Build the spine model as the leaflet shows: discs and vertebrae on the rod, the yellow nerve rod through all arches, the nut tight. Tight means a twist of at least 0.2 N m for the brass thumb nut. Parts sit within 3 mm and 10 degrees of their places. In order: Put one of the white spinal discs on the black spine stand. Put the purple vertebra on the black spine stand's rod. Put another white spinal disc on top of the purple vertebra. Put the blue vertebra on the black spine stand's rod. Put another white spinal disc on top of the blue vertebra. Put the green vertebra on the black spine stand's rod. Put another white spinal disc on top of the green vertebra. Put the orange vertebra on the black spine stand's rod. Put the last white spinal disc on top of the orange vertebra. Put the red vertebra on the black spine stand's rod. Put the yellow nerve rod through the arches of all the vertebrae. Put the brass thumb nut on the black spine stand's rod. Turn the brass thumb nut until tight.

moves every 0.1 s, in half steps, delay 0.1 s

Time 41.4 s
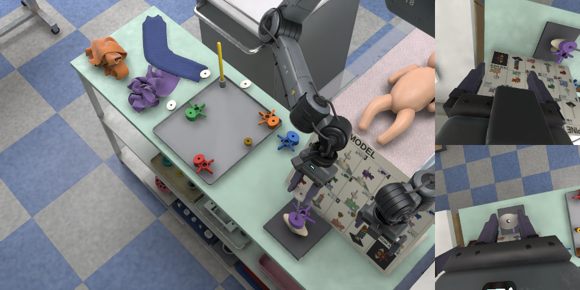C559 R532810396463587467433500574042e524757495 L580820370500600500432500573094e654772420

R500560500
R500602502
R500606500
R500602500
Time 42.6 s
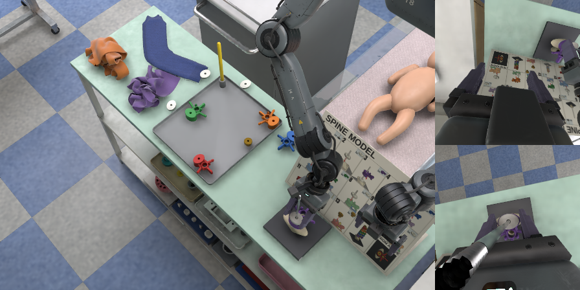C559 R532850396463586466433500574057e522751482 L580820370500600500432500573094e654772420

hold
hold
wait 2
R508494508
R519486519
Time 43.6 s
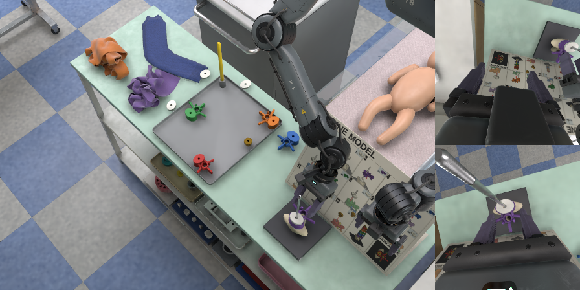C559 R539844404465588467438504578052e520752489 L580820370500600500432500573094e654772421

R492496565490568465500
R480502563490580459500
R473504562492586458500
R469506562496588462500
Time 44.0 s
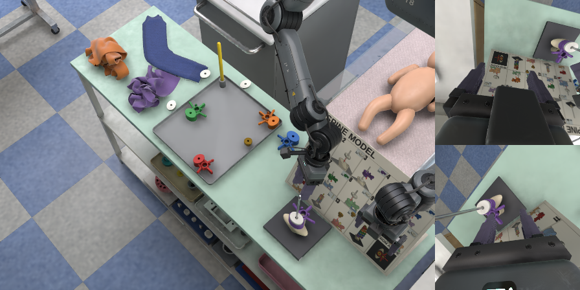C559 R536843418476594477491521597049e526759508 L580820370500600500432500573094e654772421

R469508558498590466500e597538549
R469512556502590470500e606536528
R469516558506592472500e604530504
R469516558509592473500
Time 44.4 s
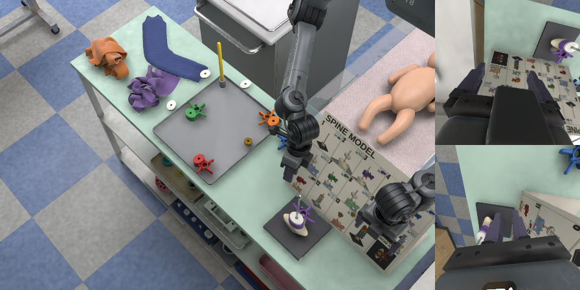C559 R530846431490599489559515579024e547767520 L580820370500600500432500573094e654772421

R473520558513592477500
R477522557517594481500
R481524559519594483500
R483526561523592485500
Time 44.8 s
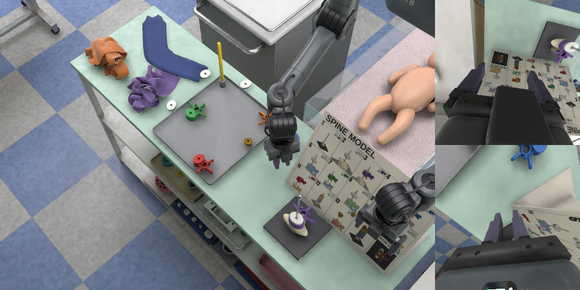C559 R525850444504600502598495521024e566771515 L580820370500600500432500573094e654771421

R492530567527592488500
R498532568530590492500
R506534572532586496500
R510534572532578498500
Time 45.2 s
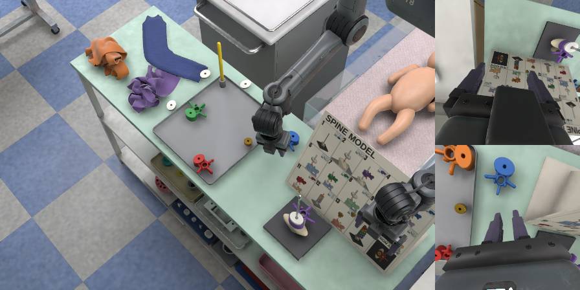C559 R524858460519597514587490452024e573771510 L580820370500600500432500573094e654771420

R511526555524558499500
R508516536516536499500
R505508516508518502500
R500504506504506502500
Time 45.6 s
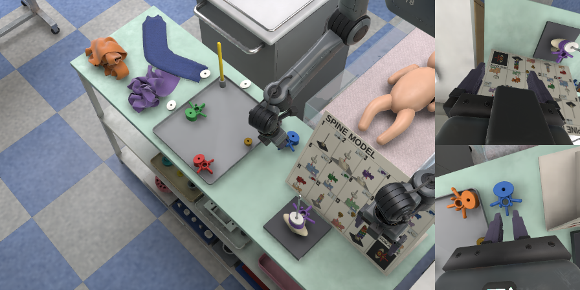C559 R527863471527594521562499421024e575771511 L580820370500600500432500573094e654771421

hold
hold
hold
hold
R500510500
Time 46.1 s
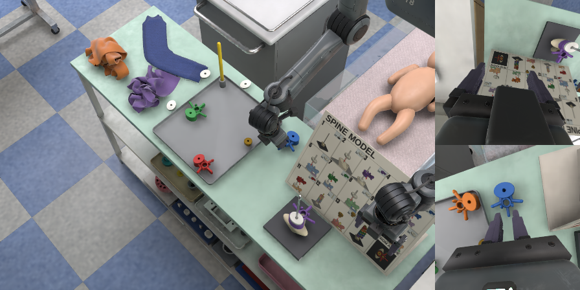C559 R527863471527594521561501421024e574771511 L580820370500600500432500573094e654771421

R500522502
R500532502498500500500
R500538500
R500534500
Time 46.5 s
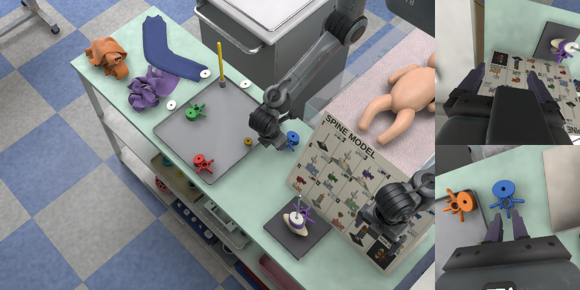C559 R527870471527594521561500421024e571772510 L580820370500600500432500573094e654771420

R500526500500500500476
R500518500
R500512500
hold
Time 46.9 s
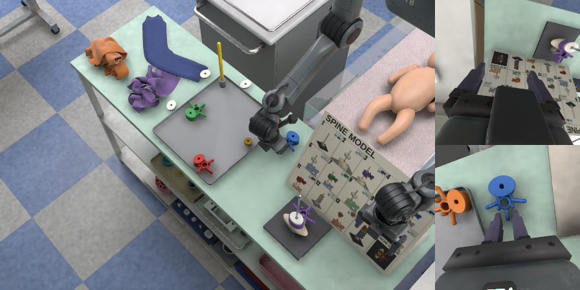C559 R527874471527594521561500421024e569772509 L580820370500600500432500573094e654771420

hold
hold
hold
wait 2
R500484500
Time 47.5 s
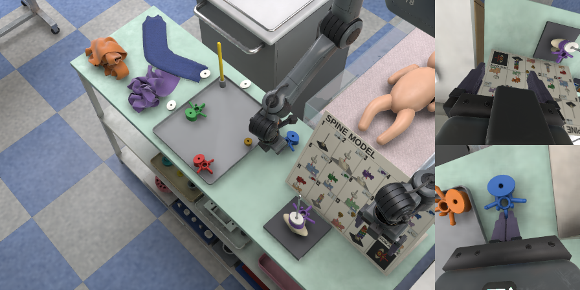C559 R527874471527594521561500421006e569772508 L580820370500600500432500573094e654771420

R500466498498496500500
R503448490494482498500
R507434480486464499500
R510434465478442499500
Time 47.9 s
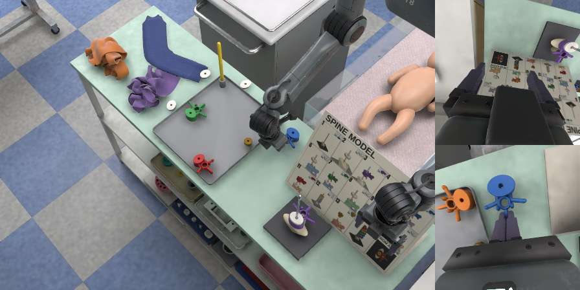C559 R527867470526595520565498424006e573771511 L580820370500600500432500573094e654771421

R513440453472422500500
R513442445470408500500
R513442445472406502500
R515442447474404505500
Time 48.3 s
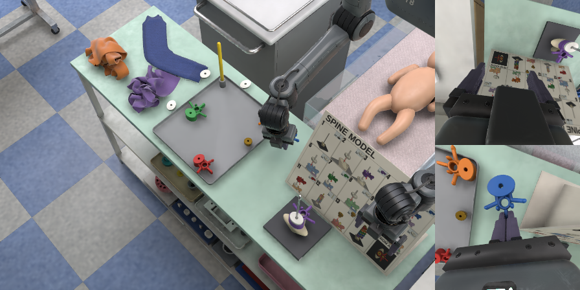C559 R529853461516598512595488472006e579771515 L580820370500600500432500573094e654771421

R515444447476404507500
R513444445481404511500
R511442443483404513500
R513442445485404515500
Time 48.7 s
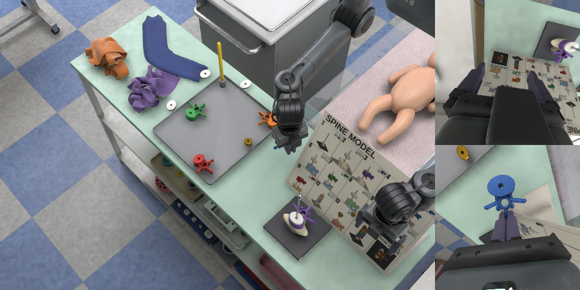C559 R533841449504600502589495545006e578771517 L580820370500600500432500573094e654771420

R515442445489404519500
R515442445491404521500
R513442445495406522500
R513442445497406526500e467502484
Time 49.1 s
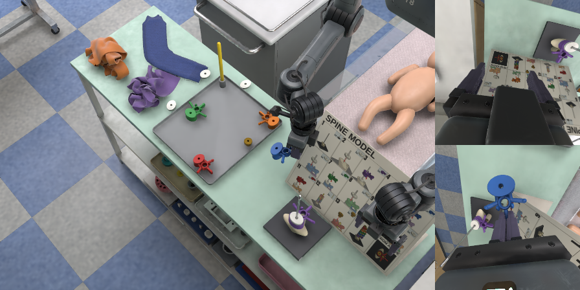C559 R536826435491599490525512596006e569771516 L580820370500600500432500573094e654771420

R513442445500408528500e469500486
R513444449504410530500e471500484
R513446451506416530500e467498484
R508460463505438524500e475498485
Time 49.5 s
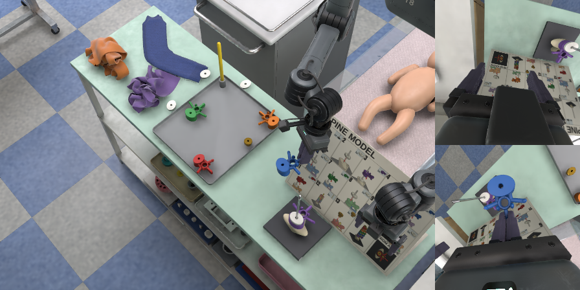C559 R539815425480596482463510592006e564771513 L580820370500600500432500573094e654772421

R507474476503460516500e485498485
R503488488502480508500e493500490
R502494496500494502500e500498496
R502498500500498500500
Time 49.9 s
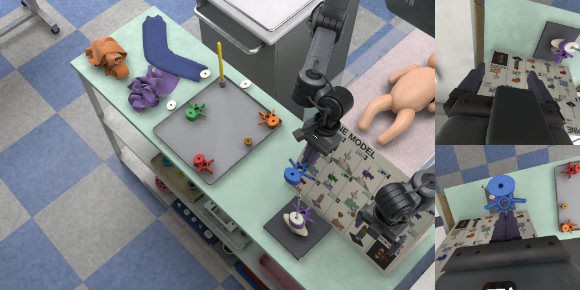C559 R540808419475594477433500574006e560771510 L580820370500600500432500573094e654772421

hold
hold
R505500484
R512502465
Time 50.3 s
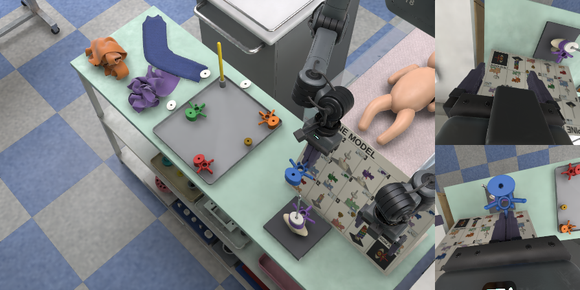C559 R540808419475594477432500574006e561771510 L580820370500600500432500573094e654772420

R517502451498500500500
R519502451
R514506465
R509514481
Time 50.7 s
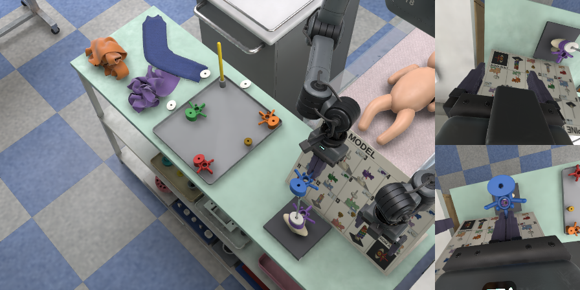C559 R544809409475594476432500574006e555770501 L580820370500600500432500573094e654772420

R504522494
R500534498
R502560498
R502586500
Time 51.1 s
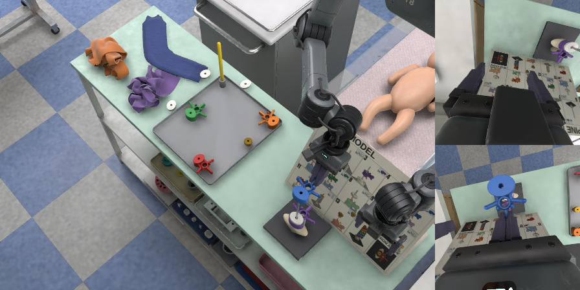C559 R545814407475594477433500574006e546767501 L580820370500600500432500573094e654772420

R502602500e407454485
R502604500
R502596500
R500580500
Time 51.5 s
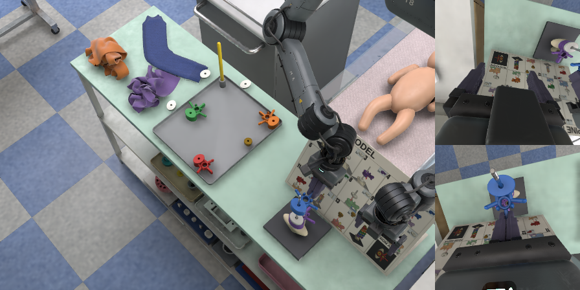C559 R545835407474594477433500574006e527758497 L580820370500600500432500573094e654772420

R502554500
R502528500498500500514
R500510500500500500513
hold
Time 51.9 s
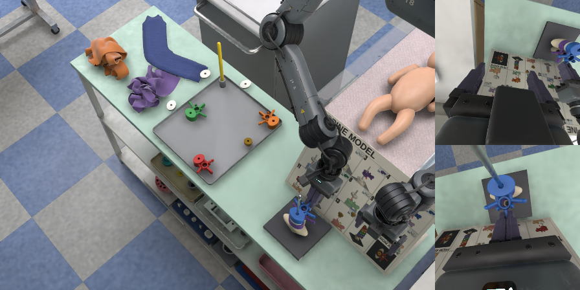C559 R544848407475594476433501574006e525757493 L580820370500600500432500573094e654772420

hold
hold
hold
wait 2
R508488508
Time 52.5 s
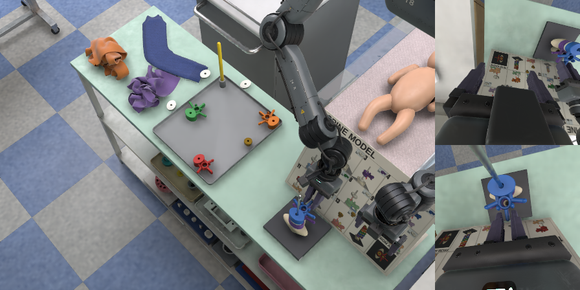C559 R544848407475594476432500574019e525757493 L580820370500600500432500573094e654772421

R515476519
R506468542498500502500
R488464565498502502530
R459472586498502504500
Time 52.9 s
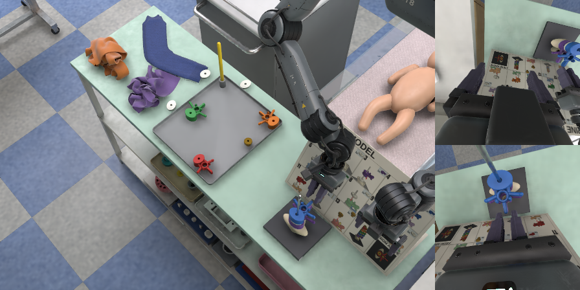C559 R546843412474593476432501574019e523756498 L580820370500600500432500573094e654772421

R438484602496502506500
R430494610494502506500
R434500614494502508500
R440508616494502508500
